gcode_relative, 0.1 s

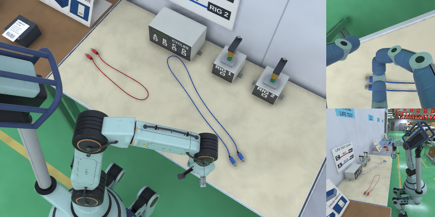R 257 -313 124, -1 0 -100, 77 64 0, 17, tips 0 -37 146, 4 0 141, -7 2 144. Base. Camera -105 -423 1355, 36 27 -89, 57 -82 -2

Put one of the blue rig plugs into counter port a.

G91 G1 X0.0 Y0.0 Z0.0 A0.0 B0.0 C0.0 S2.2
M100 (base) 6.1 -16.4 0.0
